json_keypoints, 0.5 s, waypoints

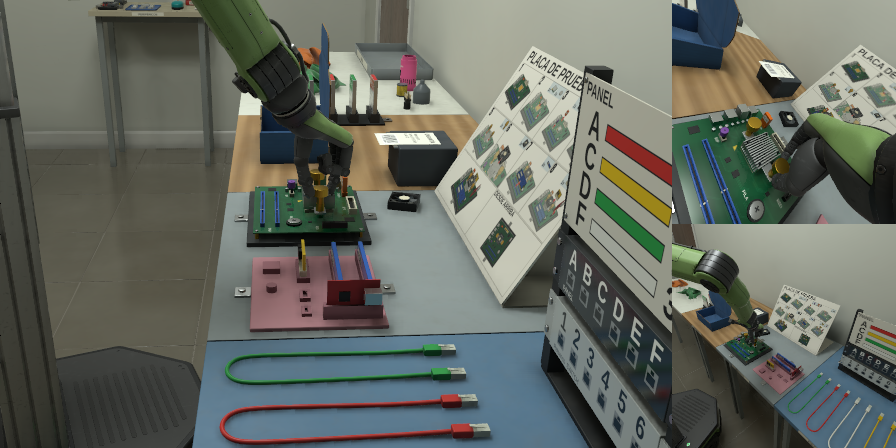R 348 -433 872, -3 2 -100, 98 18 -2, 11, tips 15 29 124, 15 67 126, 7 44 70, -10 41 62. Base. Camera -95 -1434 1273, 39 83 -39, 91 -42 2
{"arm": {"points": [351.4, -435.2, 991.5, 332.8, -435.7, 871.9, 363.6, -430.1, 871.2], "thumb": [15.2, 29.1, 124.5], "index": [15.0, 67.0, 126.0], "middle": [6.7, 43.8, 69.5], "ring": [-9.9, 41.4, 61.8]}, "base": [0.0, 0.0, 0.000]}

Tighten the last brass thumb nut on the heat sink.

{"arm": {"points": [351.2, -434.7, 991.6, 335.6, -434.7, 871.9, 360.6, -430.2, 871.3], "thumb": [-1.1, 34.2, 124.6], "index": [30.6, 61.9, 126.0], "middle": [6.7, 43.8, 68.7], "ring": [-9.9, 41.3, 61.9]}}
